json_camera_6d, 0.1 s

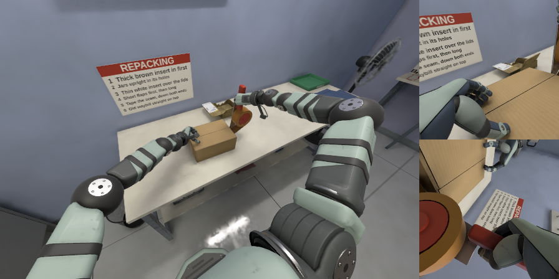R 152 -204 752, -5 -25 97, -100 1 -5, 0, tips 13 32 102, 17 42 103, 4 26 89, -8 21 80. L -69 -16 746, 55 30 78, 33 78 -53, 56, tips 13 -5 104, 18 -74 105, 3 -74 105, -10 -74 102. Base. Head -30 46. Camera 648, 0 -69 -72
{"right": {"position": [0.152, -0.204, 0.752], "rotation": [-0.003, 0.968, 0.252, -0.999, 0.010, -0.050], "gripper": 0.000, "thumb": [0.013, 0.032, 0.102], "index": [0.017, 0.042, 0.103], "middle": [0.004, 0.026, 0.089], "ring": [-0.008, 0.021, 0.080]}, "left": {"position": [-0.069, -0.016, 0.746], "rotation": [0.764, -0.553, -0.331, 0.331, 0.777, -0.535], "gripper": 0.056, "thumb": [0.013, -0.005, 0.104], "index": [0.018, -0.074, 0.105], "middle": [0.003, -0.074, 0.105], "ring": [-0.010, -0.074, 0.102]}, "base": [0.000, 0.000, 0.000], "head": [-0.516, 0.802]}

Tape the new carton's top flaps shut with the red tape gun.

{"right": {"position": [0.151, -0.205, 0.753], "rotation": [-0.003, 0.968, 0.251, -0.999, 0.008, -0.043], "gripper": 0.000, "thumb": [0.015, 0.051, 0.094], "index": [0.017, 0.032, 0.098], "middle": [0.004, 0.022, 0.084], "ring": [-0.007, 0.017, 0.076]}, "left": {"position": [-0.070, -0.008, 0.752], "rotation": [0.766, -0.554, -0.327, 0.325, 0.772, -0.546], "gripper": 0.059, "thumb": [0.004, -0.002, 0.103], "index": [0.018, -0.074, 0.105], "middle": [0.003, -0.074, 0.105], "ring": [-0.013, -0.078, 0.103]}, "base": [0.000, 0.000, 0.000], "head": [-0.516, 0.802]}
